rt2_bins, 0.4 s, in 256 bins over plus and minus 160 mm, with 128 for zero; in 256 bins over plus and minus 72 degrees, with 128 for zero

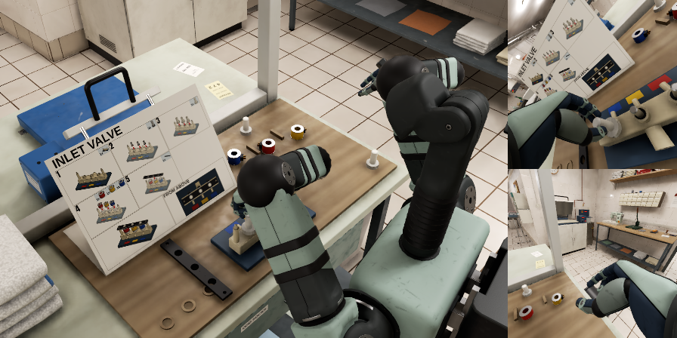R 383 -442 272, 67 23 -71, 33 -94 1, 14, tips 13 21 105, 13 58 106, 5 36 62, -8 34 55. L 443 -41 118, 0 1 -100, -98 -19 0, 15, tips 13 -26 104, 20 -53 105, 5 -54 106, -8 -34 55. Camera -71 648 1060, 43 -59 -68, -81 -59 0

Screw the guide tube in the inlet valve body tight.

0 128 128 128 128 128 128 211 128 128 128 128 128 128 128 128 128 128 128 128 128 128 128 128 128 110 255 128 124 127 127 130 128 127 130 127 128 128 128
